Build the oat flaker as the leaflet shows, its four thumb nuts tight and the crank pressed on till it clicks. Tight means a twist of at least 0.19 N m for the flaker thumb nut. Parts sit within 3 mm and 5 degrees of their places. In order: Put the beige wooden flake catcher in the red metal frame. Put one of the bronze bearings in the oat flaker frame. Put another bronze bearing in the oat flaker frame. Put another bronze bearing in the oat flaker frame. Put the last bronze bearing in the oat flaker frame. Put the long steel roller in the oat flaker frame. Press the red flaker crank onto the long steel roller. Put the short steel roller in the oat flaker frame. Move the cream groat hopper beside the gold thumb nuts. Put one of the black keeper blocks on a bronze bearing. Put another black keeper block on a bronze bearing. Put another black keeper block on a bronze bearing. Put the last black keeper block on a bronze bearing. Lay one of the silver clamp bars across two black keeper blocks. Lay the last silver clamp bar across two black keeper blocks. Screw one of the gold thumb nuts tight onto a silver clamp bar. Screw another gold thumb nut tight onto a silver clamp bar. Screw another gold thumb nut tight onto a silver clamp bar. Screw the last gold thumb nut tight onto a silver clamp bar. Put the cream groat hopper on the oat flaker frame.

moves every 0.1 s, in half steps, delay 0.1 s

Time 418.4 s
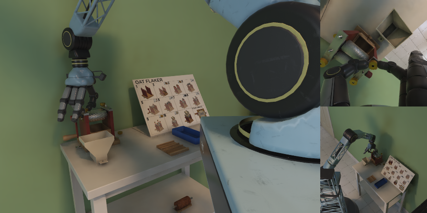C512 R423544455500600501474501403020t500476658i530608671m500519660r470605671e499409396

R500498500i500504497r500497501
Rr500496502
Ri500503498r500495502
Rr500496502
hold
R501500497500502500500t500503499i500503498m500496498
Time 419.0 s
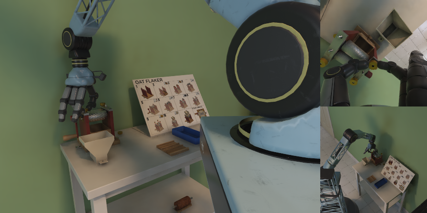C512 R424544455500600501474501403020t500476658i530608671m500519660r470599674e499409396

R501500497500520500500i500504497r500502499
R499500498500544500500i500504497r500504498
R499500498500556500500m500495498r500503499
R499500498500560500500t500504498i500502498m500494497r500499500
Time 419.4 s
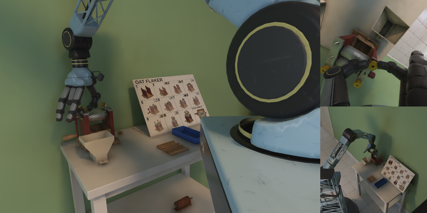C512 R424544454500600501449500414019t500476658i530608670m500519660r470602673e497408393

R499500498500560500500t500505498i500501499m500493497r500496502
R497500499500560500500i500501499m500492497r500495502
R497500499500542500500t500505498r500496502
Rm500492496
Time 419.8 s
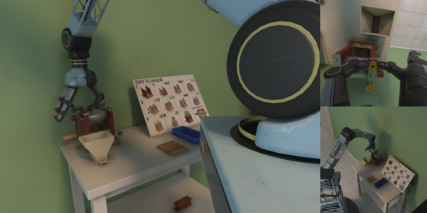C512 R423544454500600501418500443018t500476658i530604673m500518660r470597675e493408390

Ri500504497r500498501
Rm500493497r500498501
R500500500500500500500t500503498i500505497m500495498
R500500500500504500500t500502499i500503498m500498499r500499500
R500500500500508500500t500499500i500501499m500499500r500501500
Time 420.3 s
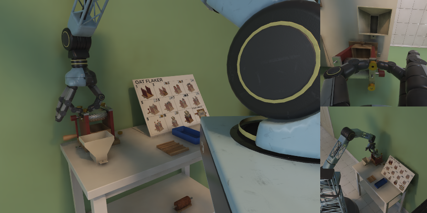C512 R423544454500600501417500444019t500476658i530605672m500518660r470595676e493408389

R500500500500508500500m500501500
R500500500500508500500t500499500
R499498503500500500500t500499500m500501500
R499498503500490500500t500498500i500503499m500503500r500503498
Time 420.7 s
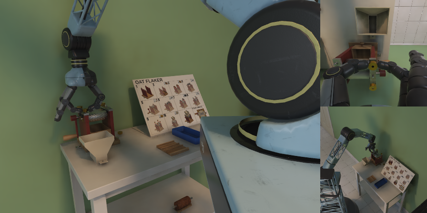C512 R423544454500600501415500448021t500475658i530604673m500520660r470596676e492408389

R506498491500488500500t500494500i500506497m500507499r500508496
R519498474t500494500i500513491m500507499r500517490
R531498481t500497500m500504500r500516490
R536498506t500501500i500506495r500516489
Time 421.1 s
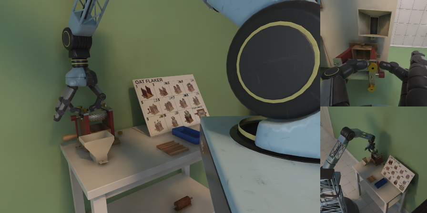C512 R426543451500600501418500443032t500470658i530611668m500526659r470607670e495405388

R517500520i500511491r500513490
R488500519i500511491r500510493
R473500517r500506495
R474500523i500505496
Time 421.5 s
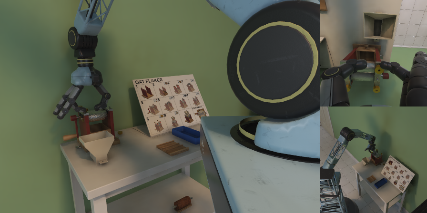C512 R427543454500600501418500442032t500472658i530620661m500527660r470623659e495407390

R485500533i500503497
R492500537m500497500
R474500516
R443500479m500495499
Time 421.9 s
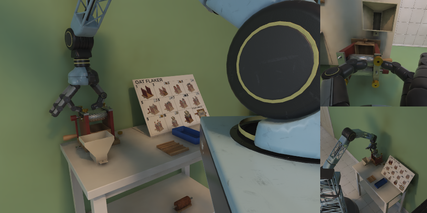C512 R422543460500600500418500443032t500472658i530624657m500527661r470624657e492411393

R454500462
R500500472m500500499
R530498477m500501500
R531500467m500501500
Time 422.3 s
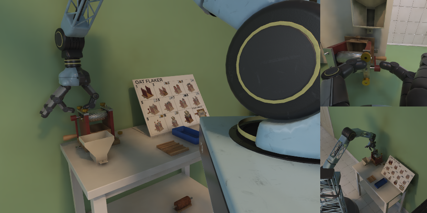C512 R420543455500600501418500442033t500469659i530625657m500526660r470624657e491409390

R516500457
R505500455t500505498
R522500482t500506498
R555498525t500506498
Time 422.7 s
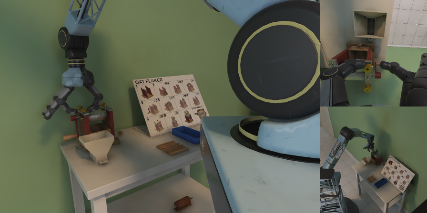C512 R423544448500600501418500443032t500471658i530625657m500526660r470624657e493405386

R547498544t500502499
R504500530
R471502518499500498500t500499500
R471500525
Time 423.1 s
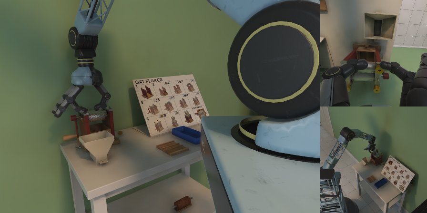C512 R427543454499600500418500442030t500473657i530625657m500527660r470624657e495407390

R486500534
R494500536
R474500511m500496499
R443500479m500495499
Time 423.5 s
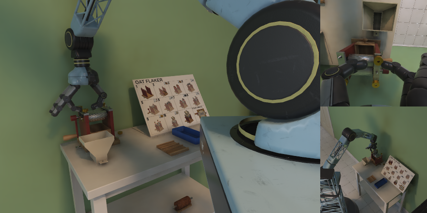C512 R422543460500600500418500443032t500472657i530625657m500527660r470624657e492411393

R454500462m500498499
R500498472
R530498477m500501500
R533500466t500501500
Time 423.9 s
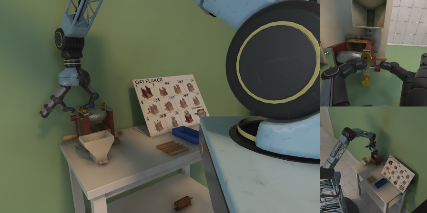C512 R418543456500600501418501443031t500471658i530625657m500525660r470624657e491410390

R516502457
R504502453t500504500
R522502482
R555500525t500505499
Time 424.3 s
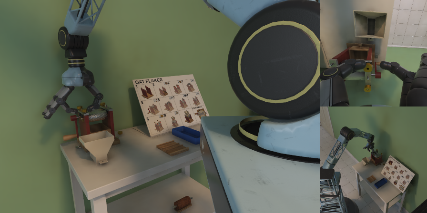C512 R423543448500600501418500443032t500471658i530625657m500526660r470624657e493405386

R546500542t500502499
R503500528
R473500517t500499500
R473500525
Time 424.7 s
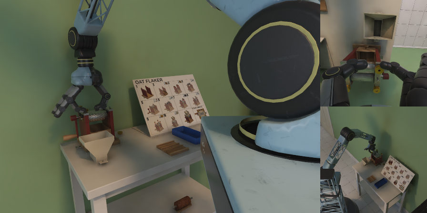C512 R427543454500600500418500442030t500473658i530625657m500526660r470624657e495407390

R486500534m500499500
R492500537
R473500514m500495499
R443500479
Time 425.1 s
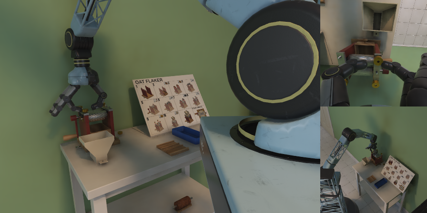C512 R423543461500600500418500443034t500472658i530625657m500529661r470624657e492411393

R453500461m500498499
R499498471
R531498479m500501500
R531500467t500502499
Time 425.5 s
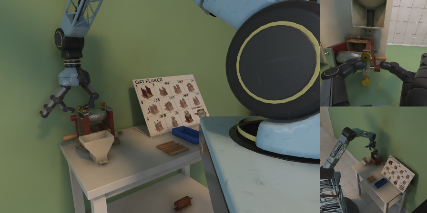C512 R418543456500600500418501443032t500470658i530625657m500525660r470624657e491410390

R516502457t500503499
R504502453t500505499
R497502464
R498500485t500506498
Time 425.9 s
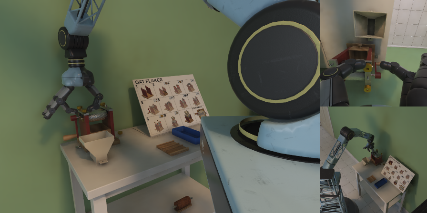C512 R421544447500600500418500443032t500471658i530625657m500526660r470624657e492406386

hold
Rt500501500
Rt500498500
Rt500498501
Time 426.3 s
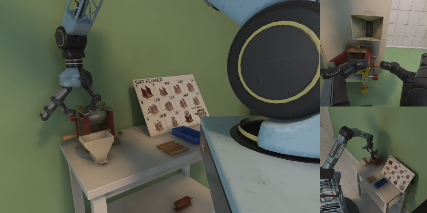C512 R421544447500600500418500443029t500474657i530625657m500526660r470624657e492405386

R511498507
R541498529
R555500544
R524500537
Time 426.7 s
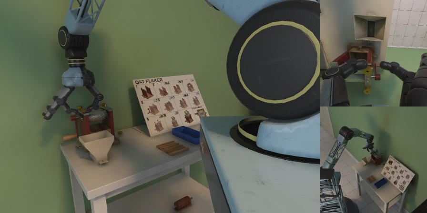C512 R429543452500600500418500443030t500472658i530625657m500526660r470624657e496405388

R485500521
R470500520
R478500530
R489500537m500498500
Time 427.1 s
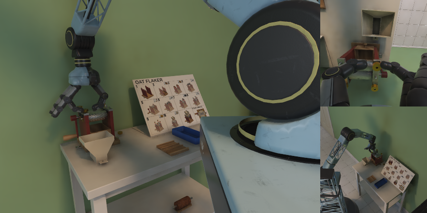C512 R425543456500600500418500442033t500472658i530625657m500529661r470624657e494408391

R484500528m500496499
R456500496m500494499
R443500467m500495499
R474500464m500499500
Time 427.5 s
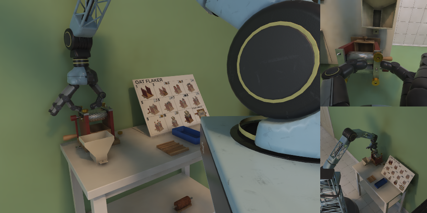C512 R417544457500600500418500443030t500472658i530625657m500525660r470624657e489412392

R516498476m500501500
R533500473
R525502459t500502499
R510502454
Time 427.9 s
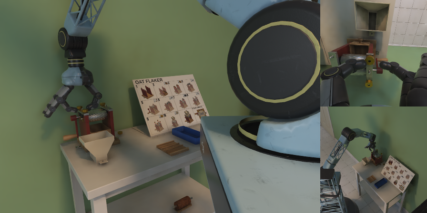C512 R421543454500600500418500443034t500469659i530625657m500526660r470624657e492408389

R509502464t500505498
R537500503
R555500537t500504499
R527500540t500501500
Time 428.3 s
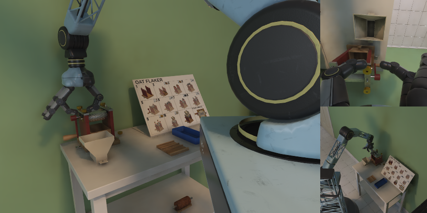C512 R428543452500600501418500443030t500473657i530625657m500526660r470624657e496405388

R486500523t500499501
R469500519
R478500530t500499500
R489500537
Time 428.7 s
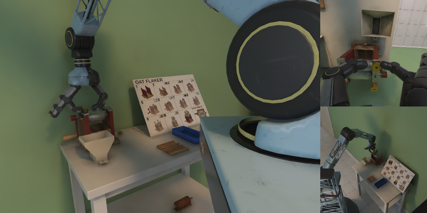C512 R424543457500600500418500442033t500472658i530625657m500529661r470624657e493408391

R486500527m500497499
R457500495m500495498
R443500467
R474500464m500499500
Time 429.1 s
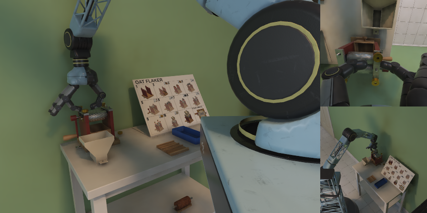C512 R418544458500600500418500443030t500472658i530625657m500526660r470624657e489412392

R517498478
R533500473m500501501
R526500461
R509500453t500503499
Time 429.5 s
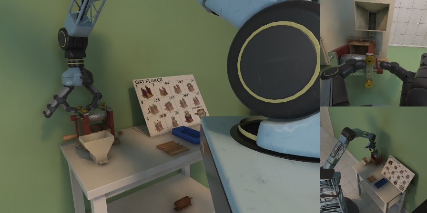C512 R421543454500600500418500443034t500469659i530625657m500526660r470624657e492408389

R505502462t500505499
R514502489
R527500521t500505499
R509498539t500501500
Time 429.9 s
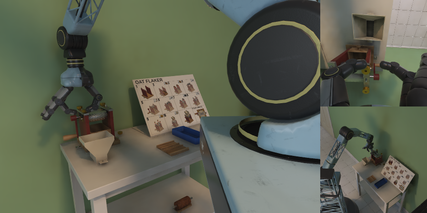C512 R425543450500600501418500443030t500473658i530625657m500526660r470624657e494405387

R486500534500488500500t500499500m500499500
R485504518500454500500t500499500
R499504505500422500500
R504502502500408500500
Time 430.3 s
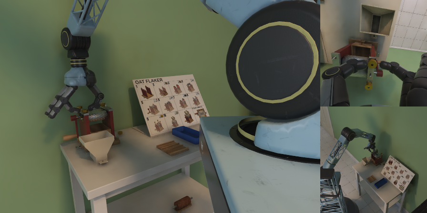C512 R423544455500600500434500425030t500472658i530625657m500525660r470624657e495409393

R500502500500408500500t500501500m500499500
R500502500500432500500t500504500m500495500
R500500500500462500500t500505500m500495500
R499500498501482502500m500495500
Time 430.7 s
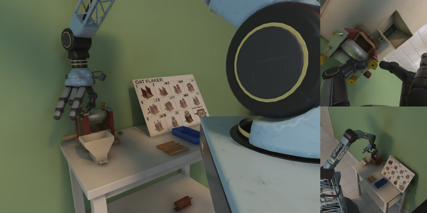C512 R423544455500600500489500401024t500475658i530625657m500522660r470624657e500410397

Rt500504500m500495500
Rt500498500m500495500
Rt500503498i500498502m500492496r500498501
Rt500510494i500493506m500483490r500493506
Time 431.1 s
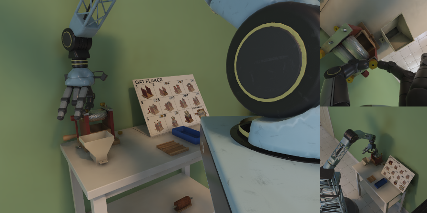C512 R423544455500600501491501400019t500475658i530624657m500518660r470623658e500410397

Rt500517490m500475483r500492506
R500500500499502498500i500492506r500492506
R500498500500506500500t500517491i500492506m500474484r500492506
R500498500500516500500t500517492i500492506r500492505
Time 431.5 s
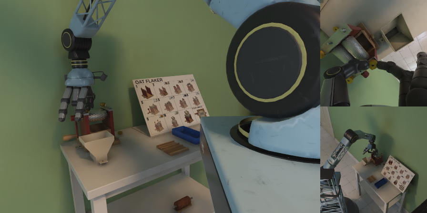C512 R423545455500600500489500401016t500477656i530616664m500517659r470615665e500410397

R500496500500538500500i500492505m500474485r500492505
R499498498500558500500i500492505r500492505
R499498498500564500500i500492505m500474484r500492504
R499498498500564500500i500492505r500493504
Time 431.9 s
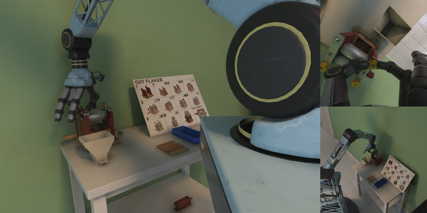C512 R423544455500600500453500412016t500478657i530606670m500517659r470605671e496409394

R499498498500564500500i500492505r500493504
R501498497500562500500
R501500497500562500500i500496502r500495503
R501500497500564500500r500495502
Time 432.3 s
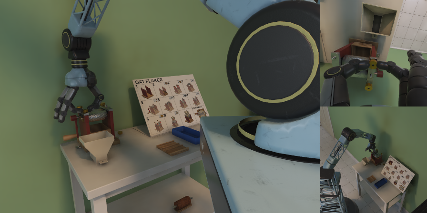C512 R423544455500600500417500444016t500478657i530599675m500517659r470598674e492408390

R499498498500564500500
R499498498500562500500
R501500497500562500500i500498500
R501500497500564500500
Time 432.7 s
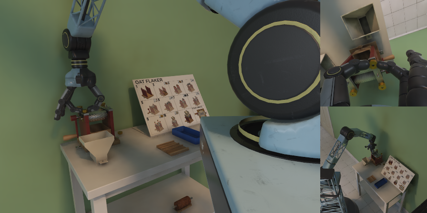C512 R423544455500600500401500490016t500478657i530597676m500517659r470594676e488408386

R501498497500564500500
R501500497500552500500
R501500497500528500500
hold
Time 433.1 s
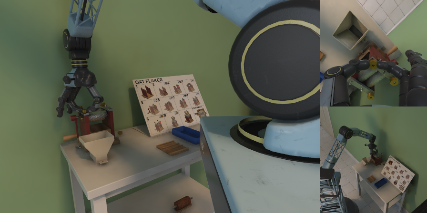C512 R423544455500600500404500527016t500478657i530595676m500518660r470594676e485408383

hold
R500500500500500500500
hold
hold
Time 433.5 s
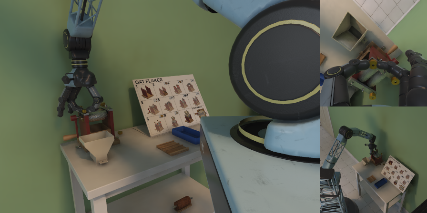C512 R423544455500600500404500527016t500478657i530595676m500517660r470594676e485408383

hold
R501498497500498500500t500515492i500499501
R501498497500494500500t500507497m500487494
R500500496502488499500t500499500i500500499m500499500
R500500496502482499500i500500499m500499500
R501500497500476500500m500500499
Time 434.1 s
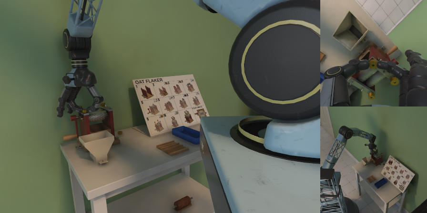C512 R423544455500600500402500521019t500477657i530594676m500519660r470594676e485408383

R501500497500448500500t500500499i500501500m500500499
R502500499500418500500t500499499i500504499m500501499r500504498
R502500499500406500500t500495500i500507497m500505499r500507497
R501500502500404500500t500494501i500517491m500506500r500515492
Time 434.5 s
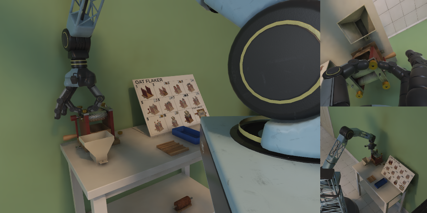C512 R423544454500600500406500466023t500475657i530598674m500521660r470597674e490408388

R501500502500404500500i500520488r500521488
R501500502500406500500t500498501i500519487m500502501r500519488
R501498502500406500500t500501500i500513491r500515490
R500498500500406500500t500502500i500508494r500508493
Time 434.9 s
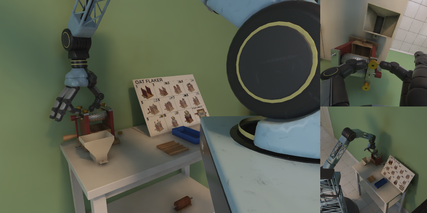C512 R423544455500600500453500412032t500471658i530620661m500526660r470619662e496409394

R502500499500428500500m500499500r500505496
R502500499500460500500i500502498r500503497
R500500500500482500500t500504500i500501499m500496499
R500500500500490500500t500505500m500494499
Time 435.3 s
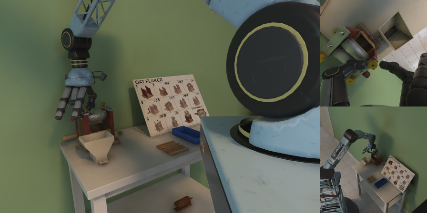C512 R423544455500600500489500401028t500473658i530624658m500524660r470623659e500410397

Rm500495500
Rt500503500m500495500
Rt500498500m500495500
Rt500502499i500499501m500495498r500504496
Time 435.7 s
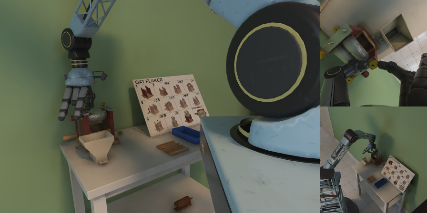C512 R423544455500600500491500400020t500475658i530625657m500518660r470620661e500410397

Rt500509495i500494505m500485492r500501499
R500500500501502502500t500516491i500493506m500477485r500498502
R500500500501506502500t500516491i500493506m500476484r500495504
R500500500500516500500t500517491i500492506m500474484r500494505
R500498500499528498500t500517492i500492506r500493505
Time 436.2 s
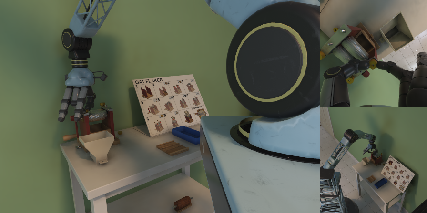C512 R423544455500600501485501401016t500478656i530617664m500517659r470615665e499410397

R500498500500534500500i500492506r500494504
R499500498500536500500t500516492i500492505
R499500498500538500500i500492505
R499500498500538500500
